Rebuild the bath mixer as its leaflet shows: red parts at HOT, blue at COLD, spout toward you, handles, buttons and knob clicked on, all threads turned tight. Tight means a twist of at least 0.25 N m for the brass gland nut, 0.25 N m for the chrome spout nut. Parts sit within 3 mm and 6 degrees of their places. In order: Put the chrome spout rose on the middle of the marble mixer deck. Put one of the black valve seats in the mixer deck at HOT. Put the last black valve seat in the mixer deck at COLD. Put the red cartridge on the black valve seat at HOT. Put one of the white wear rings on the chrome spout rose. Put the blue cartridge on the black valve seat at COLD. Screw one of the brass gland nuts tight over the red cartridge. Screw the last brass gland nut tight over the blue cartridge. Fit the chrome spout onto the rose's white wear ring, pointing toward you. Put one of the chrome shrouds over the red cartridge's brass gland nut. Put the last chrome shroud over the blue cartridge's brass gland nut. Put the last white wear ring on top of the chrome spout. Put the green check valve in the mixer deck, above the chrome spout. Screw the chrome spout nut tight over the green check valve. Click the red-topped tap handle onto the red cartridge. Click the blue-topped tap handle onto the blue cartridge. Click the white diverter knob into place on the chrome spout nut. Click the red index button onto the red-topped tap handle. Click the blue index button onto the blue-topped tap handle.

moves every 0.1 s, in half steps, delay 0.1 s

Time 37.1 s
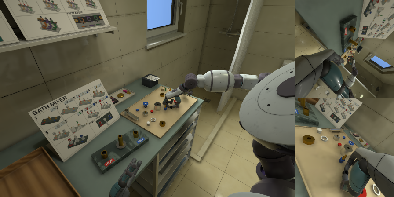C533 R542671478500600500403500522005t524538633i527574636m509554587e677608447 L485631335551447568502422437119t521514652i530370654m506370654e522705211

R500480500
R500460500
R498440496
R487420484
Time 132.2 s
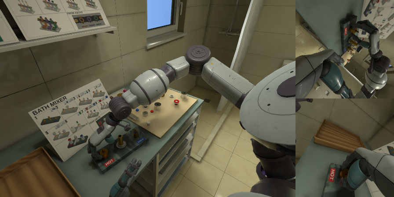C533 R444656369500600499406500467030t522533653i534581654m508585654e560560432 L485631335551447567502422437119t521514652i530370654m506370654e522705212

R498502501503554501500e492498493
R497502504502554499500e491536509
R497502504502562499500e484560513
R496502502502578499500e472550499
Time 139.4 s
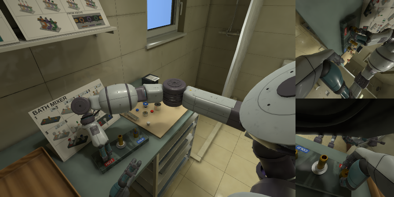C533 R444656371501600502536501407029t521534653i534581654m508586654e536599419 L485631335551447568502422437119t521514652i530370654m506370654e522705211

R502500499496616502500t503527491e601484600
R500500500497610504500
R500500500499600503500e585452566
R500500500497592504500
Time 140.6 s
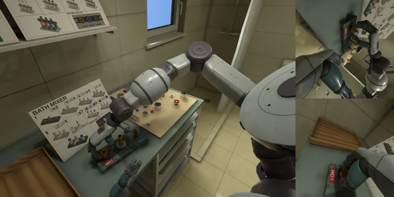C533 R444656369500600500402500480029t522534653i535581654m508585654e560558430 L485631335551447567502422437119t521514652i530370654m506370654e522705212

R498502501502556499500e488528504
R496502502502570499500e484558513
R496502502501584502500e469562501
R496502502503578501500
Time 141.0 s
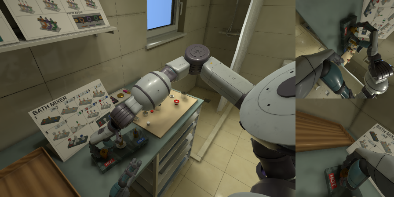C533 R443656369500600499403500523028t521534653i535581654m508585654e556567432 L485631335551447568502422437119t521514652i530370654m506370654e522705211

R496500502503560501500
R496500502502538499500
R497500504502518499500
R500500504
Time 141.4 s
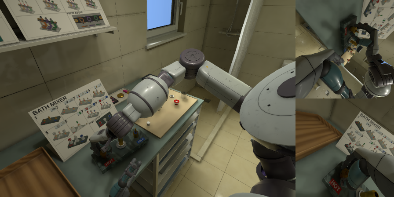C533 R443656369499600499413500550028t518534652i535580654m509585654e551568428 L485631335551447568502422437119t521514652i530370654m506370654e522705211

hold
Rt507527492i497488496
R498500505502520499500e488490486
R498500505501546497500
R497500504502548499500
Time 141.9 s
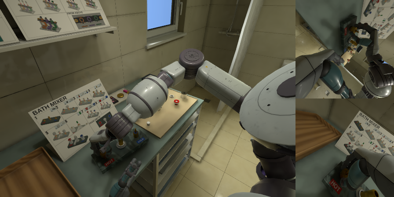C533 R443656369500600500421500561029t519533653i534580654m509585654e548567425 L485631335551447568502422437119t521514652i530370654m506370654e522705211

R500500504502528499500t508528491
hold
hold
R501500506500508500500
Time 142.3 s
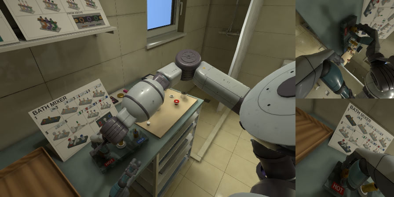C533 R442656369499600500428500570028t518533652i534579654m509586654e545567422 L485631335551447568502422437119t521514652i530370654m506370654e522705211

R501500506499530498500t510528491e481492476
R501500506501550497500
R500500504502542499500
hold
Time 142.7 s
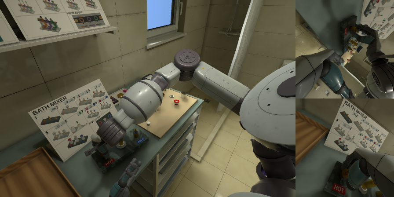C533 R442656369499600500445500583027t520534652i534578653m509586654e541566417 L485631335551447568502422437119t521514652i530370654m506370654e522705211

hold
hold
Rt504521494i498493498m500489497
R506498506t501507498i499498499m500496499
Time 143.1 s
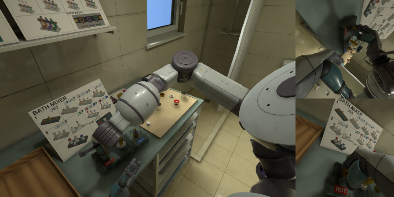C533 R442657369499600500447499585026t523534652i534577653m509586654e540566417 L485631335551447568502422437119t521514652i530370654m506370654e522705211

R506496506t500499500i500501500m499500500
R506494506m500501500
R505484504m500501500
R504470503t499501500i499500500m500502500
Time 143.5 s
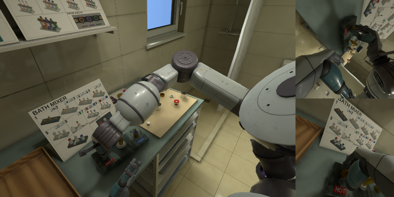C533 R442656370499600500448499585032t524531653i534580654m509586654e541566417 L485631335551447568502422437119t521514652i530370654m506370654e522705212

R503442501t499500500i500501500m500503500e513468500
R507420505t498495499i500509500m500507500e520454499
R515410519499496498500t499491500i500512501m500508500e536450512
R527418538499490498500i500511501e556456533
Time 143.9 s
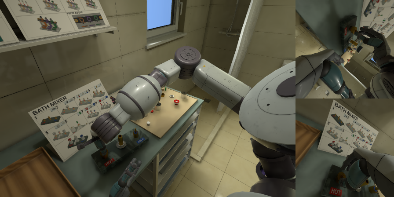C533 R443641371499600500448499585043t522526653i534587654m509593654e545558418 L485631335551447567502422437119t521514652i530370654m506370654e522705212

R539442565499486498500m500502500
R553470585499484498500m500499500
R558496596499484498500e595504576
R561508597500486500500e598508572
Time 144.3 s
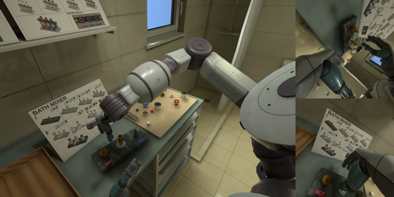C533 R452633384500600500440500580051t522522653i534593655m509595654e562555431 L485631335551447568502422437119t521514652i530370654m506370654e522705211

R560514595500486500500e600514569
R560514595500484500500e599520562
R561514597499484498500e604522558
R561514597499484498500e605524552
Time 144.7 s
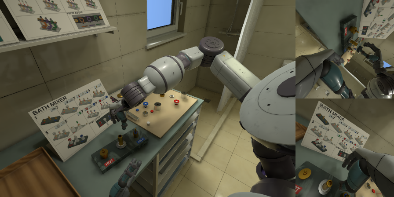C533 R464636404500600501432499573051t522522653i534593655m509594654e583558444 L485631335551447568502422437119t521514652i530370654m506370654e522705211

R561514597500486500500e607526547
R560514595500486500500e606526541
R560512595498486501500e607528535
R561514597498484501500e606530529
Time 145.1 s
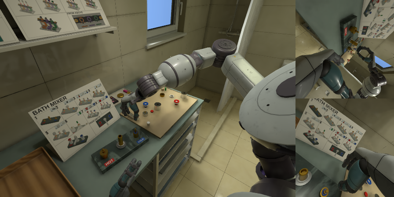C533 R477638423500600501424500565051t522522653i534593655m509594654e605564452 L485631335551447568503422437119t521514652i530370654m506370654e522705211

R561514597500484500500e604532524
R561514597500484500500e598532518
R560514595499486498500e593532513
R558512596500486500500e589532509
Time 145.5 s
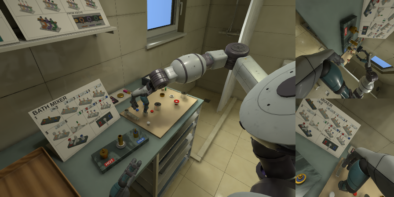C533 R490641442500600500417500556051t522522653i534593655m509594654e625570456 L485631335551447568502422437119t521514652i530370654m506370654e522705211

R558512596500486500500e584530505
R561512597500484500500e582530501
R561514597500484500500e574530499
R560514595498484501500e569530497
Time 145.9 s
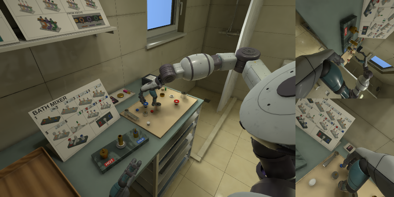C533 R502644462500600500411500547051t522522653i534593655m509594654e642577456 L485631335551447568502422437119t521514652i530370654m506370654e522705211

R558512596500486500500e557530497
R561514597500486500500e552526495
R560514595500486500500e543524495
R561514597500484500500e540522494
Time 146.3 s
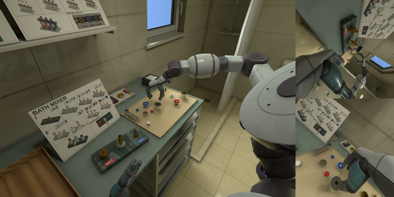C533 R517647484500600500407500536051t522522653i534593655m509594654e653582455 L485631335551447568502422437119t521514652i530370654m506370654e522705211

R561512597500484500500
R560514595500484500500
R555512591500486500500
R552512584500488500500e509518500
